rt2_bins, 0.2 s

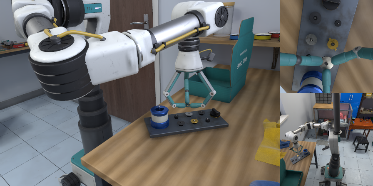R 491 -3 54, 1 1 -100, 47 -88 0, 17, tips 0 -14 166, 14 8 167, -13 7 167. Camera 727 -548 379, -57 72 -39, 80 59 -6

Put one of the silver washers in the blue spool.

0 104 110 132 128 128 57 252 128 128 128 128 128 128 128 128 128
